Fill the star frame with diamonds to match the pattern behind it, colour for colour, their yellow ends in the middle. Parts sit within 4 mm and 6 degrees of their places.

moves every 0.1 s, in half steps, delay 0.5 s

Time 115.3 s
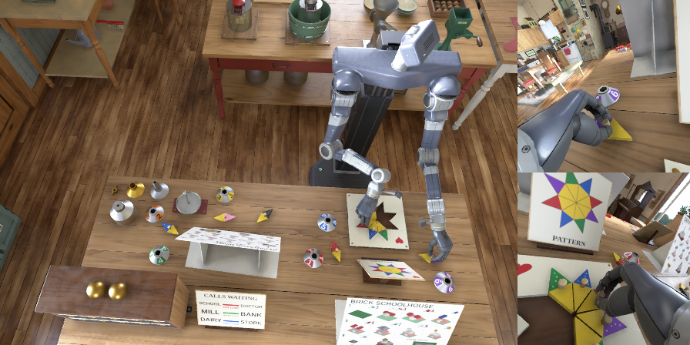C561 R623908408507597477440486421007t517535625i525559625m506556624r490543556l478542551e586888498 L691910366483592465450522584008t516466624i523442625m506443626r490460562l479461556e703884482

R496460501500498500500t499493500r500498507l500499504 L492442510t500490497l500499499
R479456485498484499500t499498500l500499503 L468442529502502499500r499499499l500499499
R459460470496470499500r500501503l500500502 L445452550504504499500
R449472464495464497500m501501500r500500502 L432466562505504497500t500489497i499504498r499499499l500499499
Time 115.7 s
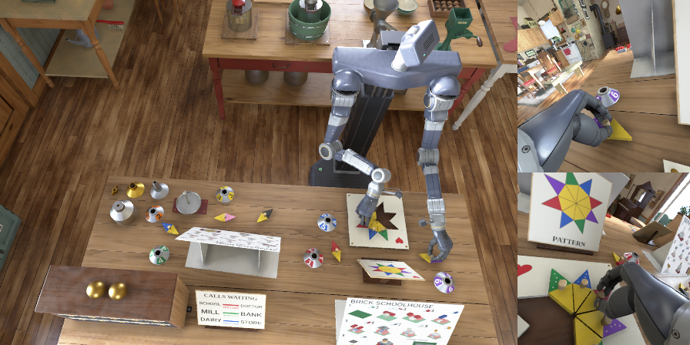C561 R623907407507597477440486422016t516531625i525564625m506560624r490543556l478542551e586888497 L691909366483592465450523584008t516466624i524443625m507443625r491460559l479461553e703884482

R448482462495464497500r500500502l501500502 L427476567505504497500m499506497r500499499
R450488461495464497500 L425484570506504498500r500498499
R450492461495464497500r500499501l500500502 L427492569504506499500
R450494461495464497500 L427500569503506497500
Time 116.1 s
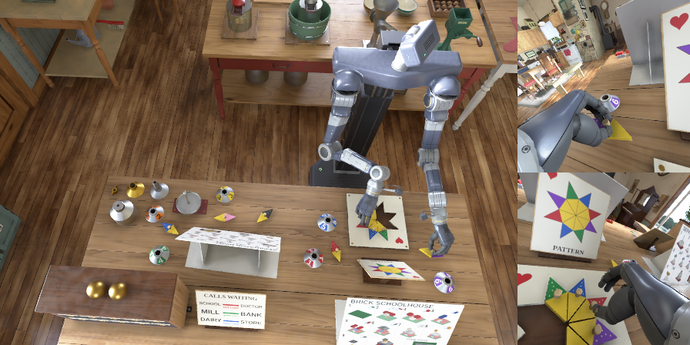C561 R620899405510597476446485417032t515523625i524570625m506570625r490541563l478540556e585887495 L687897370483592466451522584008t516466624i524443625m507443625r490459557l479459552e702884482

R450496461495464495500 L427506569505504497500
R453500463497464495500l501499501e455476479 L429514567506504498500
R453500463497464495500 L434524561506504498500
R452504461497464497500 L454532543
